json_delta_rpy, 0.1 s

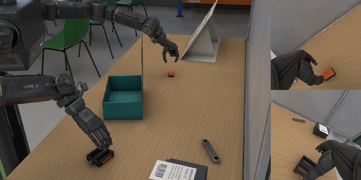R 400 -370 85, 11 14 -98, 77 -64 0, 78, tips 13 -6 104, 18 85 106, 3 85 105, -11 85 102, -23 84 88. L 691 243 82, 0 0 -100, -100 -2 0, 22, tips 13 -15 104, 13 -63 105, 6 -37 62, -9 -34 55, -18 -33 49. Base. Camera 541 -1119 664, -2 88 -48, 100 0 -4

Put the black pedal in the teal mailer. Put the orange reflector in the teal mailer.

{"right": {"position": {"x": 0.1, "y": 0.1, "z": -4.1}}, "left": {"position": {"x": -0.2, "y": -0.4, "z": -4.5}, "rotation": {"roll": -0.2, "pitch": -0.1, "yaw": -0.4}, "grip": 0.39, "index": {"index_x": 0.1, "index_y": -1.6, "index_z": -0.1}, "ring": {"ring_x": 0.0, "ring_y": 0.0, "ring_z": 1.2}}}
